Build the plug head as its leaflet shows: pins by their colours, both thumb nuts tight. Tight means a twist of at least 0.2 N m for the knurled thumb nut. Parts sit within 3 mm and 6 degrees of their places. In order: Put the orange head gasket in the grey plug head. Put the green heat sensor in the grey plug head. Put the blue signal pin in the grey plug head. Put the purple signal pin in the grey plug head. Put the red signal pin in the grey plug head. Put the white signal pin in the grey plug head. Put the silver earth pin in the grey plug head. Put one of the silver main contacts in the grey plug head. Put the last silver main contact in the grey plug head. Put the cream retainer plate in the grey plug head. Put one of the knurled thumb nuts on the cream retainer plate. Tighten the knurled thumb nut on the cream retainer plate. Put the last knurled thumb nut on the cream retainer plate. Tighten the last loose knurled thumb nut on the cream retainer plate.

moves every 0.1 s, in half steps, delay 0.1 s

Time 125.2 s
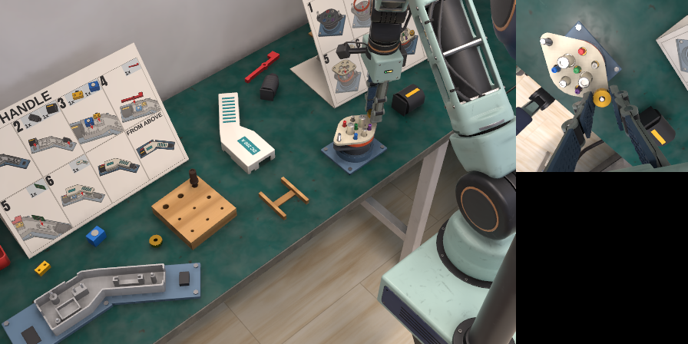C550 R554756510499600500492500600026e549623448

R500500500500428500500
R502500500500388500500
R500500500500382500500
R498500500500380500500
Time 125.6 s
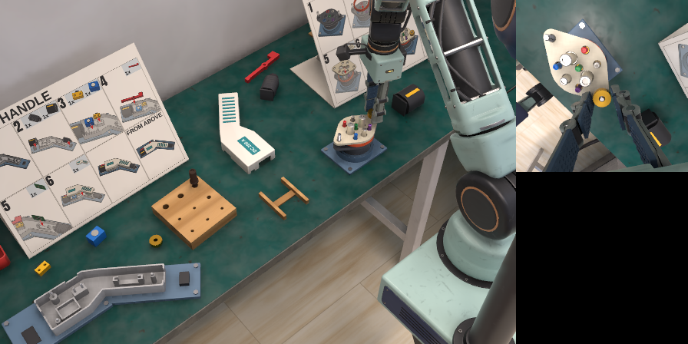C550 R554756510500600499465500594030e551623449

R500498502500380500500
R502498500500380500500
R500500500500398500493
R500502500500482500500
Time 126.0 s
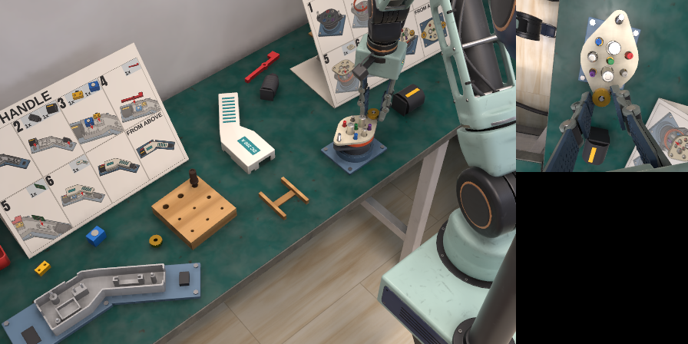C550 R554756510501600500404501529031e560621451

R500500500500570500500
R498500500500612500500
R498500500500620500500
R498500500500618500496
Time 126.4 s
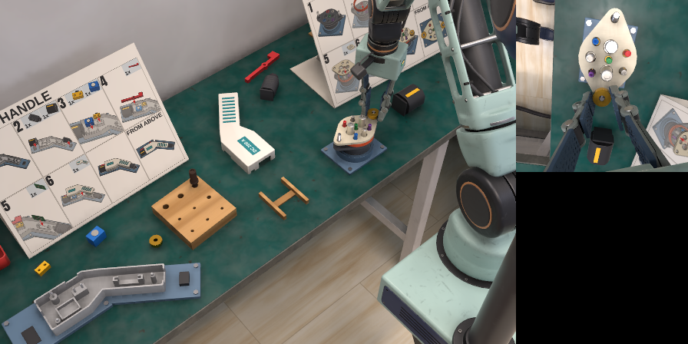C550 R554756510501600500417501555027e557622450

R498502500500618500500
R498502500500620500500
R498502500500604500514
R498500500500520500504
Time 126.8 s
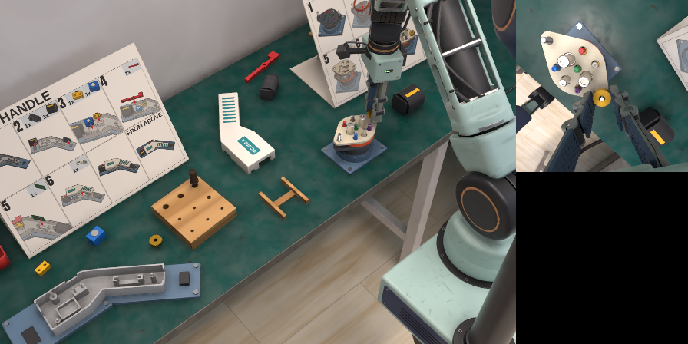C550 R554757510500600499491501600026e549624448

R500500500500428498500
R502500500502388500500
R500500500500382500500
R502500500500382500500
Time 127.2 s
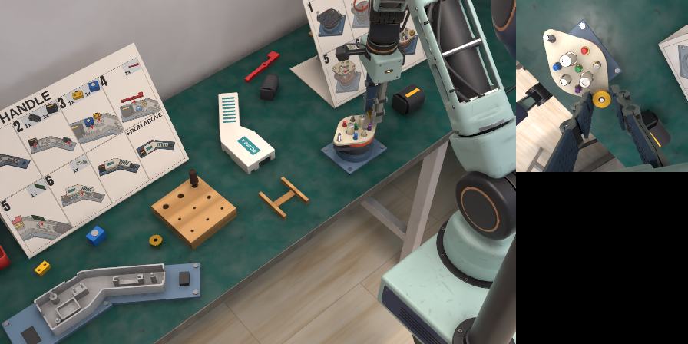C550 R554757510500600500464500593031e551623449

R500500502500382500500
R502500500500382500500
R500498500500390500500
R500500500500430500500
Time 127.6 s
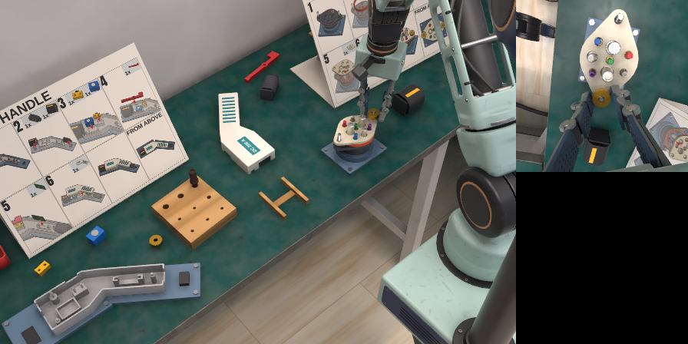C550 R554757510501600500405501530031e560621451

R500500500
hold
hold
R500500498500550500489
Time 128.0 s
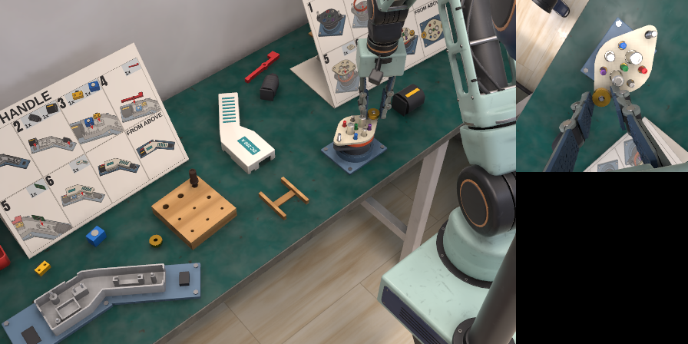C550 R553757510501600500400501499031e563621451

R500500500500600500500
R498500500500616500500
R500500500500620500500
R500500500500620500500
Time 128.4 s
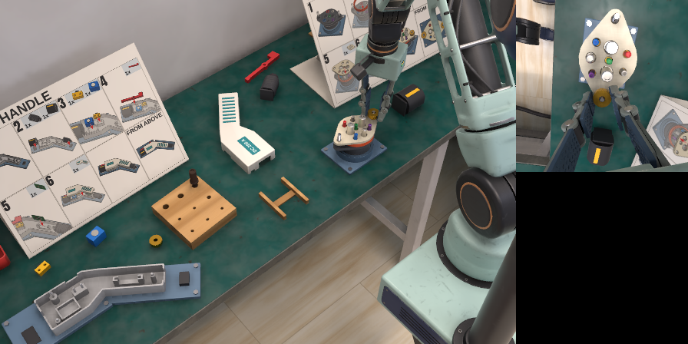C550 R554757510500600500416501555026e557622450

R500502500500620500492
R500502500500618500500
R500502500500608498500
R500500500500568498500
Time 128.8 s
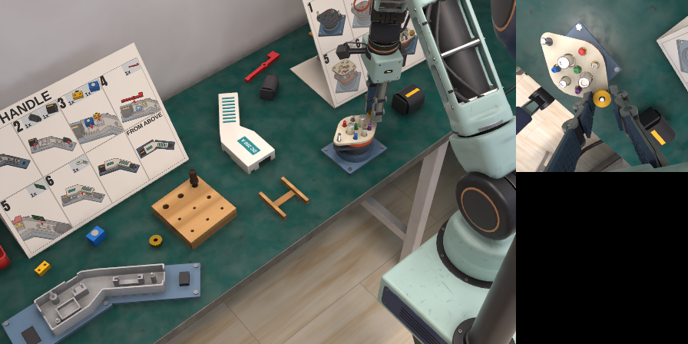C550 R554757510499600499492500600026e548624448

R500500500500516500515
R500502500500454500505
R500502498500406500500
R500500500500386500500
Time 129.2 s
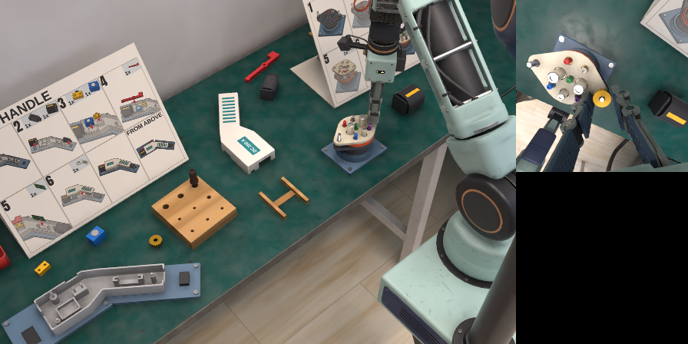C550 R554757510500600499506501600031e546625448

R502498500500382500500
R500498500500382500500
R500500500500382500500
R500500500500382500500
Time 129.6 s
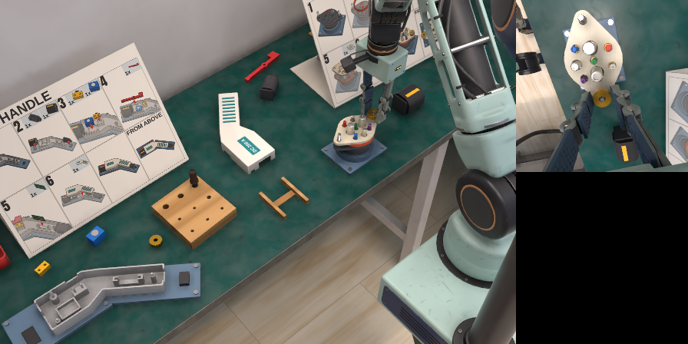C550 R554757510501600499427501568031e555622450

R500498500500400502489
R500500500500482502500
R500500500500572500500
R498502500500612500500
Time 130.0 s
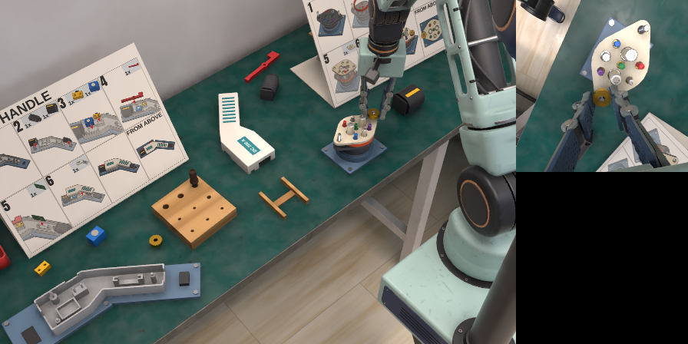C550 R554757510500600500401500517026e561621451

R500502500500618500500
R500502500500618500493e464508492
R500502500500618500500
R500502500500618500504
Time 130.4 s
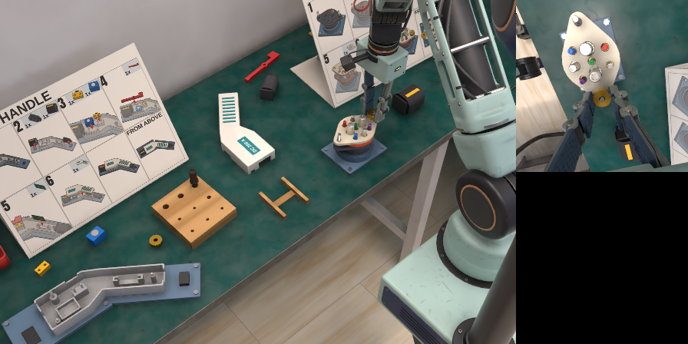C550 R554757510500600500449500586025e553622449

R500502500500610500500
R498502500500570498500
R500502500500522498514
R502500500500484502504
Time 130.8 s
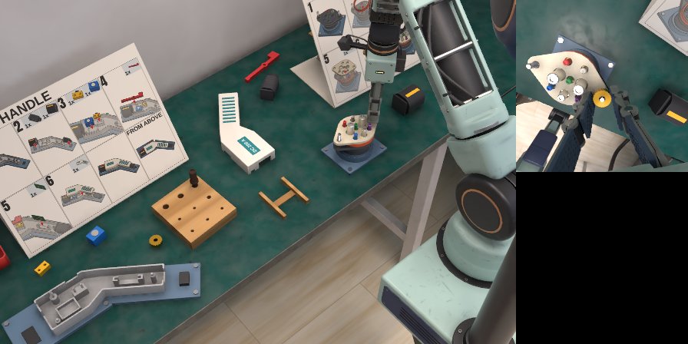C550 R554757510500600500520500598026e545625447

hold
hold
R498500500
hold
